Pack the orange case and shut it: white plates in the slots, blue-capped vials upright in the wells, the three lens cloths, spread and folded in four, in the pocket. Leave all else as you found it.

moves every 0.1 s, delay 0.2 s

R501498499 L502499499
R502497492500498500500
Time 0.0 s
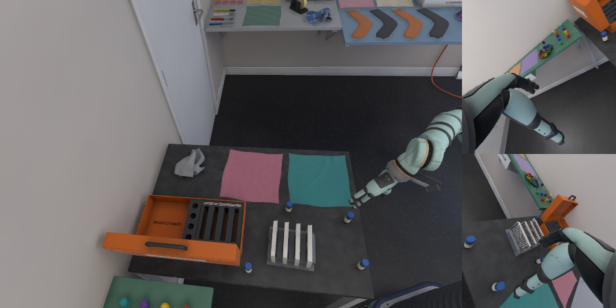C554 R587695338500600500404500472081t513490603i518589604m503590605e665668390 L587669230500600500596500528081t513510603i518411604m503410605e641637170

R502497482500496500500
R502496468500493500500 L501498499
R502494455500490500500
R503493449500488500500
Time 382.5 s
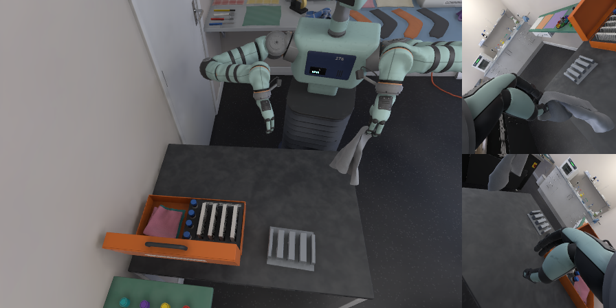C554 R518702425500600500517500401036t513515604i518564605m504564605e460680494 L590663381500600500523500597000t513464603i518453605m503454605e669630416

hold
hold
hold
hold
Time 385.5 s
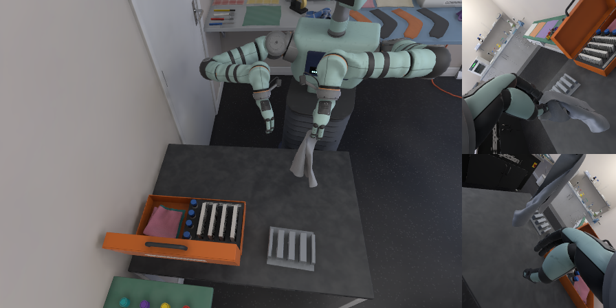C554 R518702425500600500517500401036t513515604i518564605m504564605e460680494 L547666382501600501523499597000t513464603i518453605m503454605e626629414

L491498501
L496498501
L500499501
L502499501499500501500
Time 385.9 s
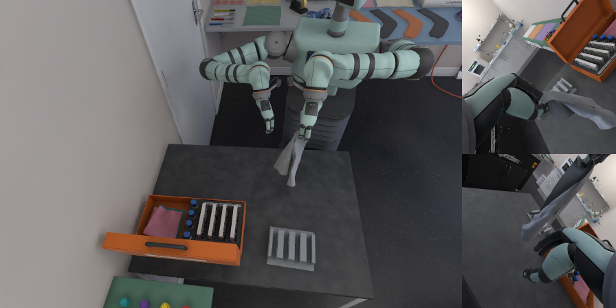C554 R518702425500600500517500401036t513515604i518564605m504564605e460680494 L541666382500600501523499597000t513464603i518453605m503454605e621630415

hold
hold
hold
hold
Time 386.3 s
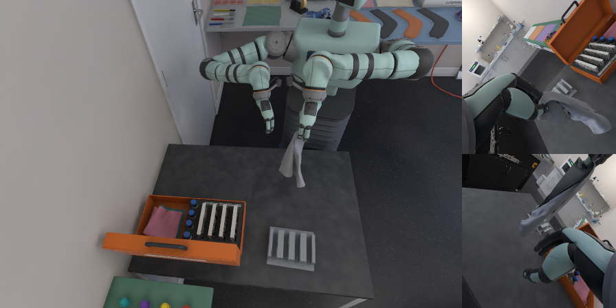C554 R518702425500600500517500401036t513515604i518564605m504564605e460680494 L541666382500600500523500597000t513464603i518453605m503454605e621630415

hold
L503498501
hold
hold
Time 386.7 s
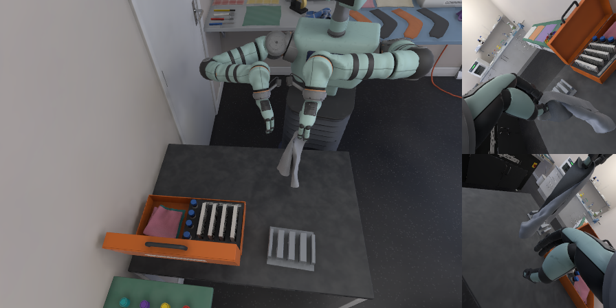C554 R518702425500600500517500401036t513515604i518564605m504564605e460680494 L541666382500600500523500597000t513464603i518453605m503454605e621630415

hold
hold
hold
hold
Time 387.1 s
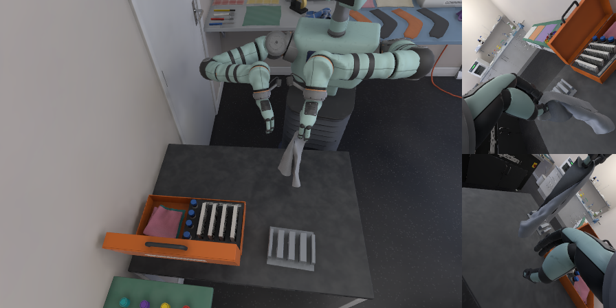C554 R518702425500600500517500401036t513515604i518564605m504564605e460680494 L541666382500600500523500597000t513464603i518453605m503454605e621630415

hold
hold
hold
hold
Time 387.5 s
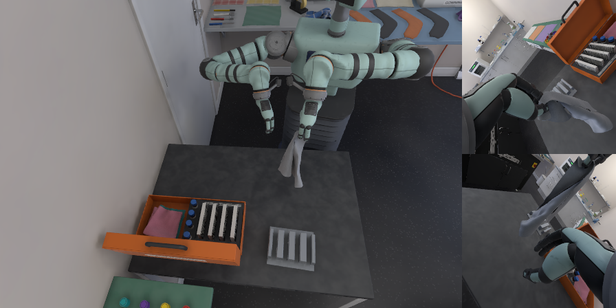C554 R518702425500600500517500401036t513515604i518564605m504564605e460680494 L541666382500600500523500597000t513464603i518453605m503454605e621630415

hold
hold
hold
hold
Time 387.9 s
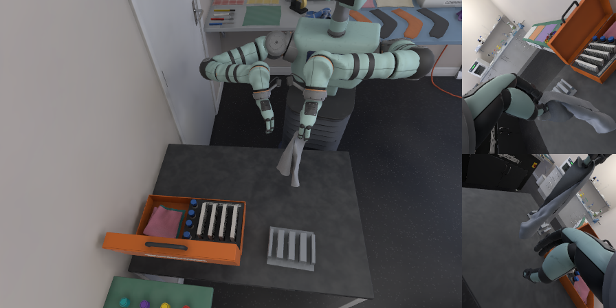C554 R518702425500600500517500401036t513515604i518564605m504564605e460680494 L541666382500600500523500597000t513464603i518453605m503454605e621630415

hold
hold
hold
hold
